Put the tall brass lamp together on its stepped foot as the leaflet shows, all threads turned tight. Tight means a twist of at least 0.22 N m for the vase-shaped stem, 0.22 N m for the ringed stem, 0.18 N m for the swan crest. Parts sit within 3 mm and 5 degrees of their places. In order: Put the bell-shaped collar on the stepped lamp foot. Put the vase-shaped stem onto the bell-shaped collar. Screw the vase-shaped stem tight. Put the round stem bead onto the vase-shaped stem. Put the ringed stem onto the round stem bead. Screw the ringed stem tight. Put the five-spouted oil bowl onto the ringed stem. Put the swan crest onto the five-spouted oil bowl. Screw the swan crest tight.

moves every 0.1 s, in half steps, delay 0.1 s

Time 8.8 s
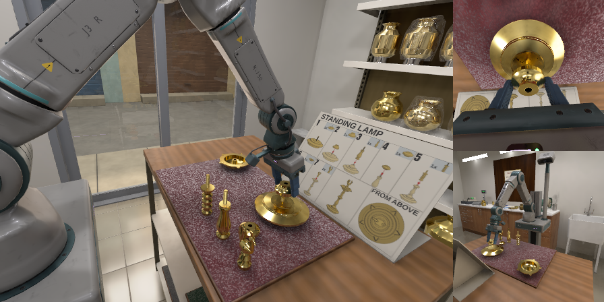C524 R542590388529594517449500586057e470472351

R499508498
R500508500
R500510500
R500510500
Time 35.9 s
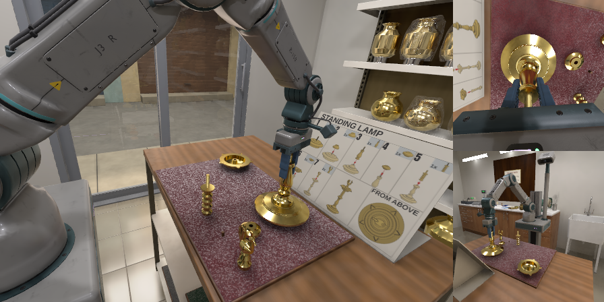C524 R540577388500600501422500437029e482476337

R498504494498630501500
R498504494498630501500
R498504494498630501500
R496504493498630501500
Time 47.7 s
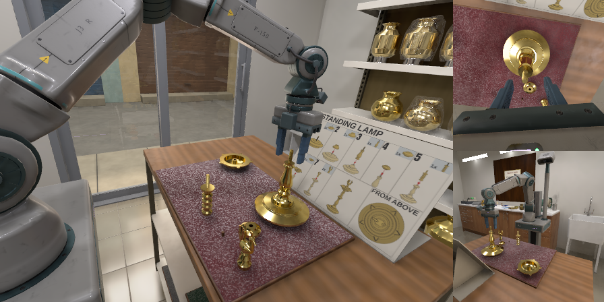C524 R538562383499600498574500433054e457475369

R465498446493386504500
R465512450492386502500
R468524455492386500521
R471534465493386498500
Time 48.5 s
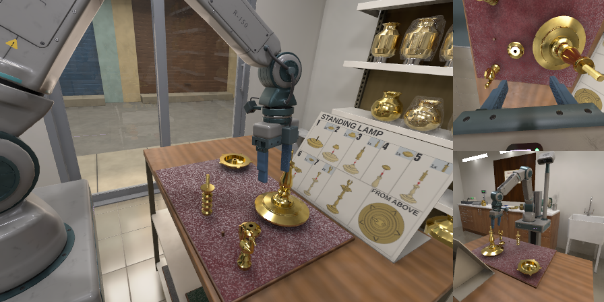C524 R526568366509599492567500575075e451460351

R468550499498386492500
R464548492500386494500
R463550488502386493500
R469560488502386493500
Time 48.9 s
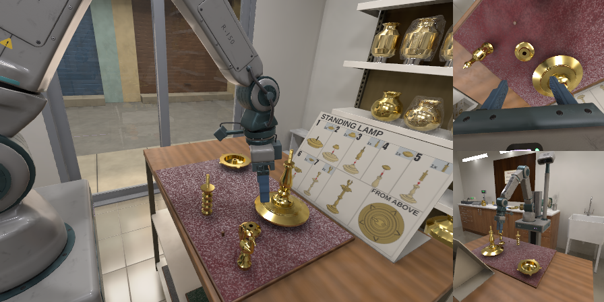C524 R520579366517598501493500600075e453457343

R481564493503396495500
R491562498503414497500
R496544501503442497500
hold
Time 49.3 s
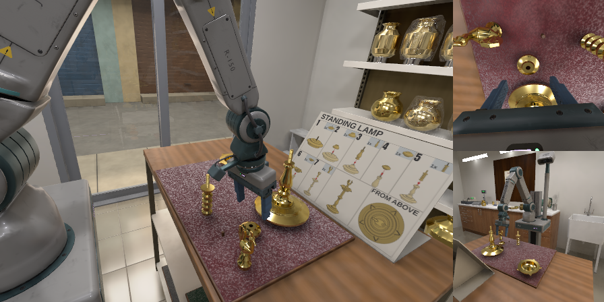C524 R516591364515598515430500571075e465460331

R498504501
R500500500500500500500
hold
R502502499
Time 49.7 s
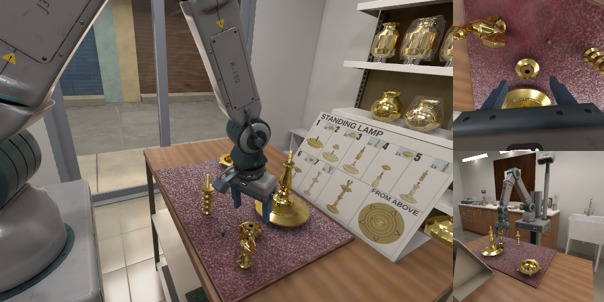C524 R515594364514597517422500562075e469462328

R502516501
R506536505
R508554506
R508562506
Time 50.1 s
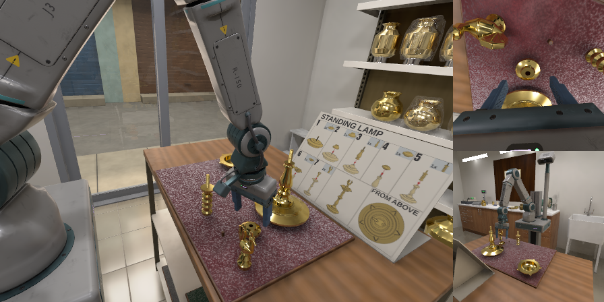C524 R516597365514597518422500562075e471464329

R505556503
R503542503500498500500
R502522501
R500508500
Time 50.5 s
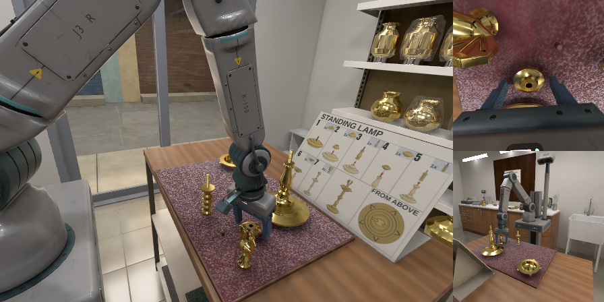C524 R517608366514597518422500562075e479471333

hold
hold
R500500500
R500500500500500500460
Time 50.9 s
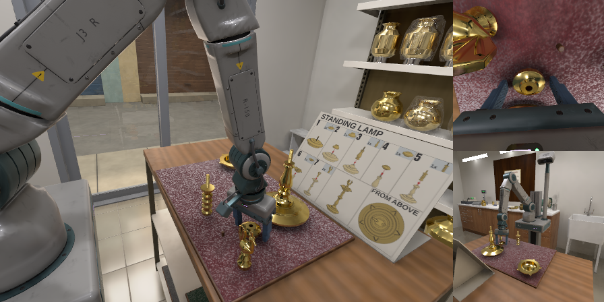C524 R517609366514597518421500562075e480472333

R500500500500500500460
R500500500500500500460
R500500500500502500460
R500496500500500500490
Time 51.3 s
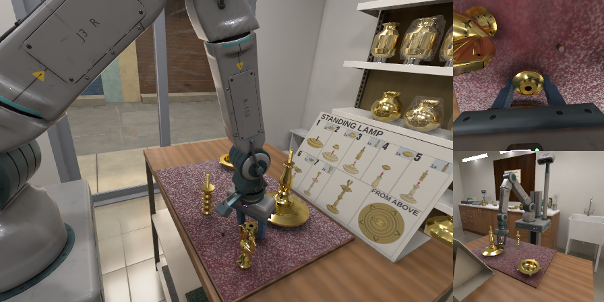C524 R517609366514597518421500562051e480472333

R500476500500500500490
R502450501500502500490
R503414503500508500500
R506390507500514500500
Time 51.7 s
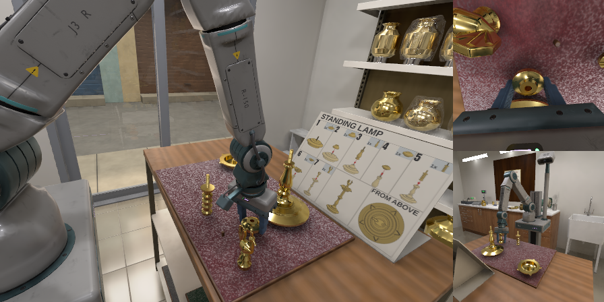C524 R517603366514597517422500563051e477469332

R515372510500522500500
R527368513500528500500
R539368518500530500500
R547372526500528500500
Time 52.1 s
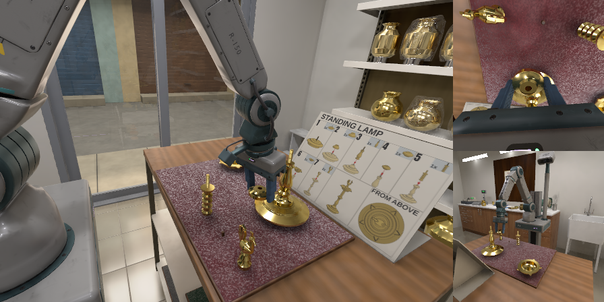C524 R521578368516598515433500574051e461457330

R557382540500526500500
R566400554500524500500
R567428566500516500500
R564454569500508500500
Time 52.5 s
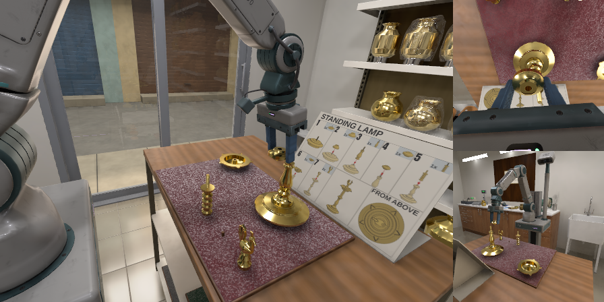C524 R532556376518598512447500585051e454454332

R550480558
R535500540
R516512520
R504514507
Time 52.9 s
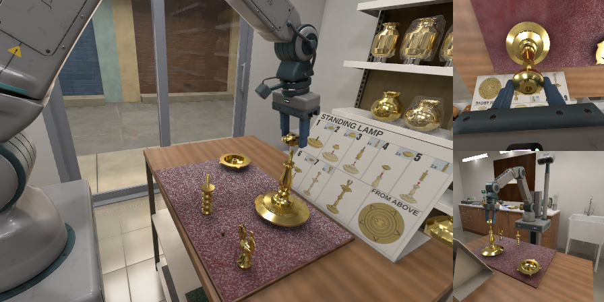C524 R541553387518598511449500586051e461460339

R500510500
hold
hold
hold
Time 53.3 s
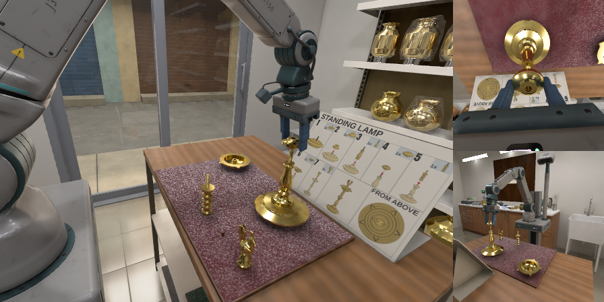C524 R542555387519598511449500586051e462461340

hold
R502500501
R505502503
R503504503
R502504501
R500504500
